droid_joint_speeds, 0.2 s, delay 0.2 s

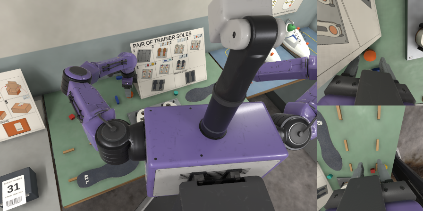R joints 129 56 30 127 74 67 -77, 394 -252 122, 0 0 -100, -89 -46 0, 42. L joints 86 34 67 73 -64 -77 -39, 582 217 45, 0 0 -100, -99 16 0, 59. Torso joints 823. Base. Camera -231 190 968, 60 -10 -79, -10 -99 5

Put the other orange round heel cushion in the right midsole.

[0.00, 0.00, 0.00, 0.00, 0.00, 0.00, 0.00, 0.56, -0.05, -0.02, -0.02, -0.03, -0.04, 0.07, -0.02, 0.37, 0.000, 0.000, 0.000, 0.00]
